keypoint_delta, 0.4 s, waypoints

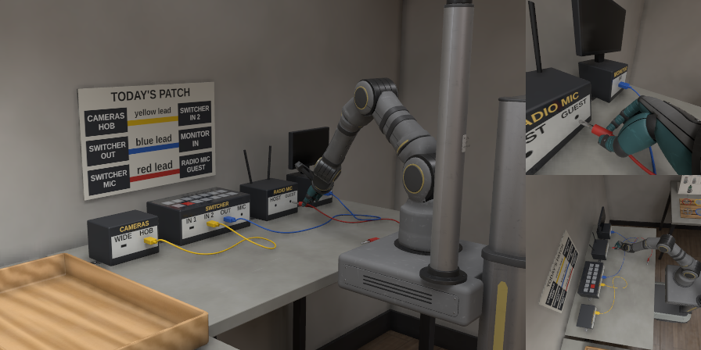R 137 473 1900, -52 78 35, 56 0 83, 2, tips 15 29 104, 13 50 105, 5 38 52. Base. Camera 522, 0 20 98, 100 0 0

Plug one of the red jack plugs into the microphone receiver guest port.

R493498499510502510507502501t500509497i501491497m500500501
